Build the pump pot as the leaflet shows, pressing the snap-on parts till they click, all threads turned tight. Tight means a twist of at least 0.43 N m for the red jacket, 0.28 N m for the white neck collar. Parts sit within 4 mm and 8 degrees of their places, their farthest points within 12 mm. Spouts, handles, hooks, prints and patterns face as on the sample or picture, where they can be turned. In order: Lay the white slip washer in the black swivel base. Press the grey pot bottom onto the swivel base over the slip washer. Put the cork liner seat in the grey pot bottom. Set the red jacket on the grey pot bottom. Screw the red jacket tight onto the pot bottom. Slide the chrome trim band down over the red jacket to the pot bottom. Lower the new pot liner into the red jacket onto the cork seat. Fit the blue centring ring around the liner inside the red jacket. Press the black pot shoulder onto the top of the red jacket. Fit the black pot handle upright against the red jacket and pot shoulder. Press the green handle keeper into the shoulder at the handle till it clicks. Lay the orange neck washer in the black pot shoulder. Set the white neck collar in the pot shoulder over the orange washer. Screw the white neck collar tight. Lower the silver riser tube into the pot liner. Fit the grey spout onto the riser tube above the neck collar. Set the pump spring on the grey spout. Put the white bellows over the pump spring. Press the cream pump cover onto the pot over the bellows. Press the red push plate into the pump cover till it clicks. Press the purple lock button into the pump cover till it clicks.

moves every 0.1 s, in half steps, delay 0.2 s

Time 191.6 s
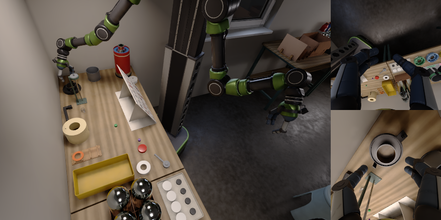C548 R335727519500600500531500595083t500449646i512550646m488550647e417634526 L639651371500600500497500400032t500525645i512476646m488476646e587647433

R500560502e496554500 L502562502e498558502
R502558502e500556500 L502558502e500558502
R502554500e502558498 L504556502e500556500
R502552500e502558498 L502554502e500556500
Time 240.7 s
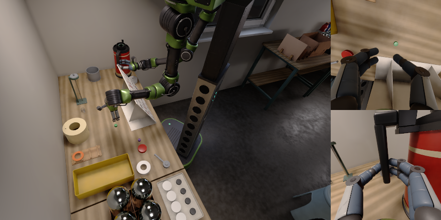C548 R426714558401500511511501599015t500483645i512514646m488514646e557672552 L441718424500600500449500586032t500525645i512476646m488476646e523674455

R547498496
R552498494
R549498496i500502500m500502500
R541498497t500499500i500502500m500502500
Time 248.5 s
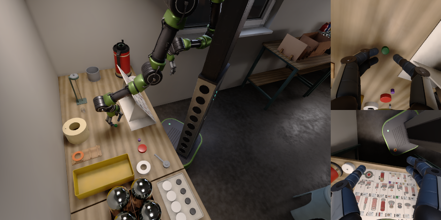C548 R522695528500600500564500423092t500445646i512554647m488554647e601644567 L438749437500600500572500570032t500525645i512476646m488476646e495647445

L502526500
hold
hold
hold
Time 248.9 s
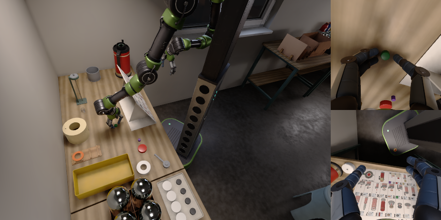C548 R522695528500600500564500423092t500445646i512554647m488554647e601644567 L438756437500600500572500570032t500525645i512476646m488476646e488644443

hold
hold
Lt500495500i500504500m500505500
hold
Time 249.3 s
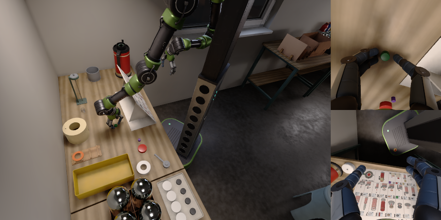C548 R522695528500600500564500423092t500445646i512554647m488554647e601644567 L438757437500600500572500570032t500525645i512476646m488476646e488644443

Li500505500
Lt500495500i500504500m500505500
Lt500495500i500504500m500504500
Lt500495500i500504500m500504500
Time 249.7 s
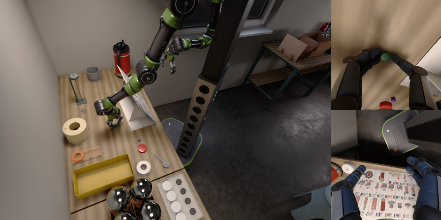C548 R522695528500600500564500423092t500445646i512554647m488554647e601644567 L438757437500600500572500570023t500520645i512480646m488480646e488644443

Lt500495500i500504500m500505500
Lt500501500i500504500m500500501
Lt500501500i500505500m500499500
Lt500496499i500501500m500503499
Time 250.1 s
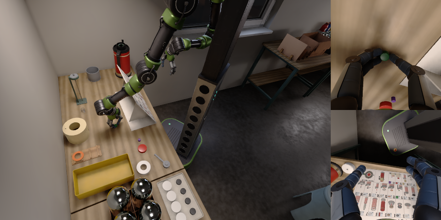C548 R522695528500600500564500423092t500445646i512554647m488554647e601644567 L438757437500600500572500570015t500516646i512484647m488484647e488644443

Lt500491497i500503499m500506498
hold
L500484500t500492497i500504498m500506498
L500458502i500505498m500507498
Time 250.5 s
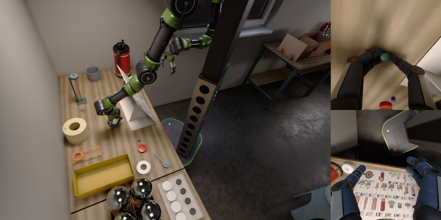C548 R522695528500600500564500423092t500445646i512554647m488554647e601644567 L438757437500600500572500570013t500515645i512485647m488484647e488644443

L493436517500502498500
L481424541500506498500
L466422569500508498500t500492497i500506497
L458426594500508498500t500491497i500507497m500508497
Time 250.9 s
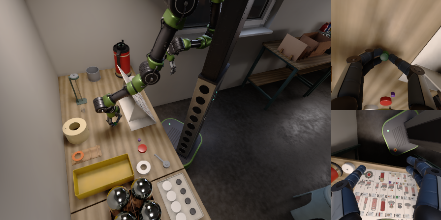C548 R522695528500600500564500423092t500445646i512554647m488554647e601644567 L437750438500600500572500569013t500514645i512485647m488484647e493646445

L452428608500508498500t500490496i500508497m500509497
L452430618
L454430620502506500500
L456430620502506500500
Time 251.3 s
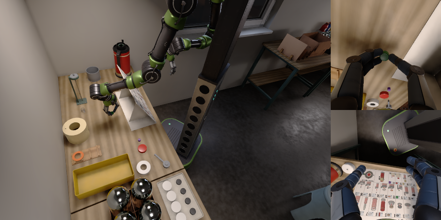C548 R522695528500600500564500423092t500445646i512554647m488554647e601644567 L430738453502600500575499566012t500514645i512485646m488484647e494647449

L460430619502508500500
L462430619
L464428622502506502500
L465426622502506502500
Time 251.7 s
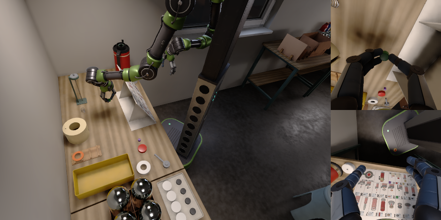C548 R522695528500600500564500423092t500445646i512554647m488554647e601644568 L423728470502600500577499564012t500514645i512485646m488484647e491646454

L470424621502506500500
L472424621502506500500
L476422620
L480422620500504500500
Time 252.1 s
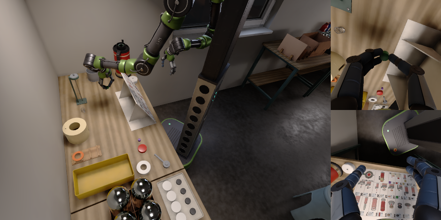C548 R522695528500600500564500423092t500445646i512554647m488554647e601644568 L417715493501600500580499561012t500514645i512485646m488484647e485643460

L486422621500506500500
L491424624502506500500
L502426624502508500500
L512428626502508500500
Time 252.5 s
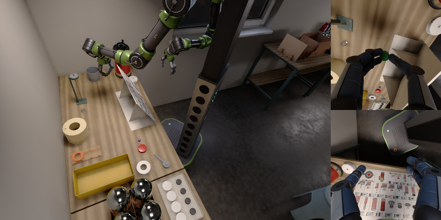C548 R522695528500600500564500423092t500445646i512554647m488554647e601644568 L413702513501600500581500558012t500514645i512485646m488484647e479639468

L520428625500508500500
L528430624500508500500
L534434625500510500500
L540440624500512498500
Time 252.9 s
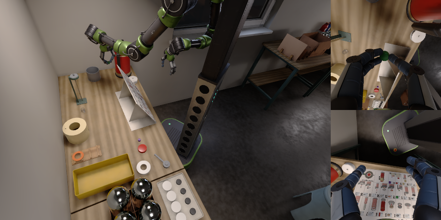C548 R522695528500600500564500423092t500445646i512554647m488554647e601644568 L414691533501600500584500555012t500514645i512485646m488484647e474634478

L544452623500512500500
L545468617502510500500
L542486600502508500500
L536504577502506502500
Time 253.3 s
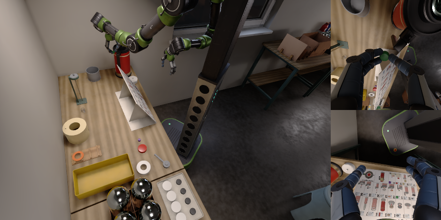C548 R522695528500600500564500423092t500445646i512554647m488554647e601644568 L421682554501600499587500549012t500514645i512485646m488484647e472628490

L526512551
L516512525
L507506507502502500500t500491497m500510496
hold
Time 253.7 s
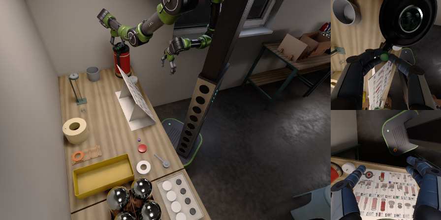C548 R523695528500600500564500423092t500445646i512554647m488554647e601644568 L426682567500600499589500546012t500514645i512485646m488484647e472623498

hold
hold
hold
L502502498497500504500
L502508498497500508500
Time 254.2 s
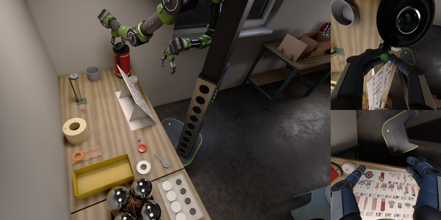C548 R522695528500600500564500423092t500445646i512554647m488554647e601644568 L426683567500600500589500546012t500514645i512486646m488485646e472623499

L502512498497500508500
L502512498
L500510498
L500508498
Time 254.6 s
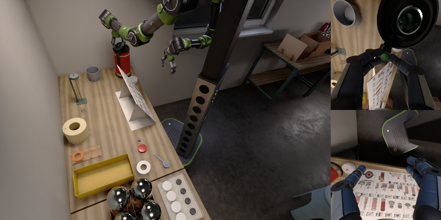C548 R523695528500600500564500423092t500445646i512554647m488554647e601644568 L426684568497600499589503546012t500514645i512486646m488485646e473624499

hold
L502504498
hold
L503504496
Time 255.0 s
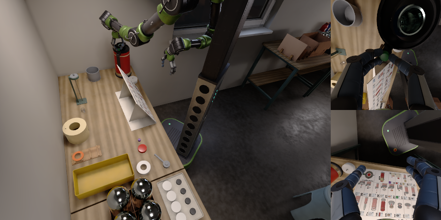C548 R522695528500600500564500423092t500445646i512554647m488554647e601644568 L426686567496600498589504545012t500514645i512486646m488485646e473623499

hold
L500504498
L500504498
L500506498
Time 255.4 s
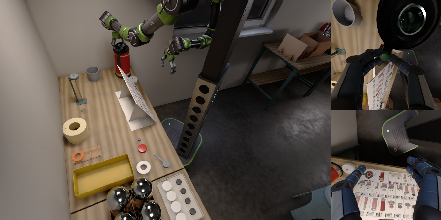C548 R523695528500600500564500423092t500445646i512554647m488554647e601644568 L426686567496600498589504545012t500514645i512486646m488485646e473624499

hold
hold
hold
hold
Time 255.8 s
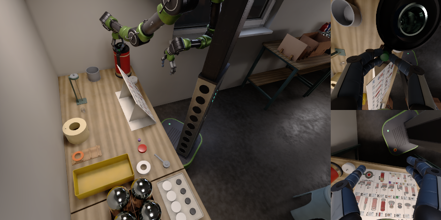C548 R523695528500600500564500423092t500445646i512554647m488554647e601644568 L426687568496600498589504545012t500514645i512486646m488485646e473623499

hold
hold
L501498496
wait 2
Lt500492497i500505498m500507498
Lt500497499i500502499m500503499
